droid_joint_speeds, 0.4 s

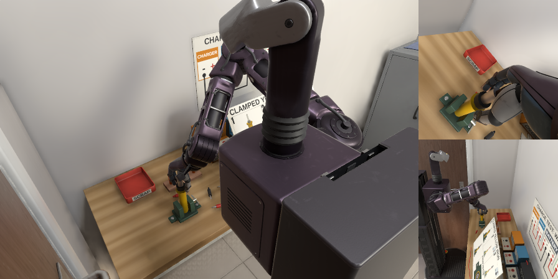R joints 114 3 -126 133 48 -68 130, 364 60 126, -1 1 -100, 97 26 0, 36, tips 13 15 105, 20 64 105, 5 64 105, -8 34 56, -18 33 50. Torso joints 655. Base. Camera -189 265 697, 71 -40 -58, -52 -85 -6

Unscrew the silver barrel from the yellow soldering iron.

[0.07, -0.54, 0.12, -0.61, 1.39, -0.47, 1.22, 0.55, 0.000, 0.000, 0.000, 0.000, 0.000, 0.000, 0.000, 0.000, 0.000, 0.000, 0.000, 0.000, 0.000, 0.000, 0.000, -0.002, 0.000, 0.000, 0.000]
